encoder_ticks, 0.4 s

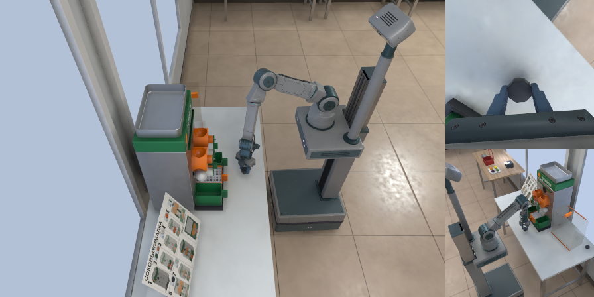R joints -1 61 26 107 122 -27 26, 500 174 40, 0 0 -100, -68 73 0, 40. Torso joints 599. Base. Camera 662 1308 1547, -2 -65 -76, -100 4 -1
2041,2737,2346,3268,3433,1743,2348,40,599,0,0,2048

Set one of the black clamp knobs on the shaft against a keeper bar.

2056,2713,2366,3280,3448,1725,2336,1,599,0,0,2048
